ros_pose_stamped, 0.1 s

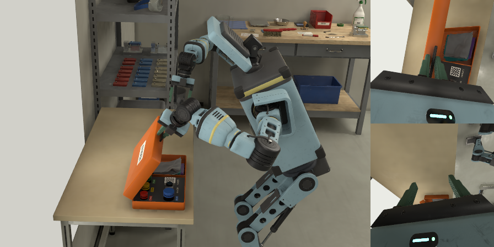R 446 -159 164, 15 31 -94, -99 -1 -17, 78. L 494 353 228, 49 -49 -72, -83 0 -56, 13. Base. Camera 379 2057 1052, 1 -91 -41, -100 -3 3
right_pose: {position: {x: 0.4464, y: -0.1588, z: 0.1643}, orientation: {x: -0.710, y: 0.682, z: 0.052, w: 0.168}}
right_gripper: {position: 0.0784}
left_pose: {position: {x: 0.4945, y: 0.3532, z: 0.2282}, orientation: {x: -0.602, y: 0.706, z: -0.373, w: 0.029}}
left_gripper: {position: 0.0127}
base: {forward: 0.0000, left: 0.0000, turn_left: 0.000}

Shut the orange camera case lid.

right_pose: {position: {x: 0.4463, y: -0.1588, z: 0.1643}, orientation: {x: -0.710, y: 0.682, z: 0.052, w: 0.168}}
left_pose: {position: {x: 0.4902, y: 0.3533, z: 0.2269}, orientation: {x: -0.595, y: 0.703, z: -0.386, w: 0.039}}
left_gripper: {position: 0.0207}
base: {forward: 0.0001, left: 0.0002, turn_left: 0.000}
